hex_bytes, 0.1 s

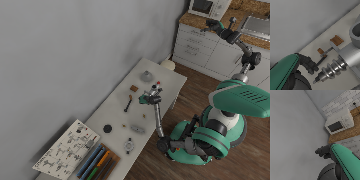R 442 632 878, -81 27 52, 54 2 84, 96, tips 15 -12 123, 21 106 124, 4 106 125, -13 107 122, -28 104 102. L -9 1054 499, 0 100 1, 81 1 -59, 46, tips 15 -16 124, 24 -77 126, 7 -77 125, -10 -40 66, -21 -39 60. Base. Camera 1257, -8 86 51, 100 9 0

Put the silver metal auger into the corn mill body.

8008008008008008000008008008008008008008008008008008008008008008008008008008008008009858017DE80080082580080081F800800800800800800800800800800
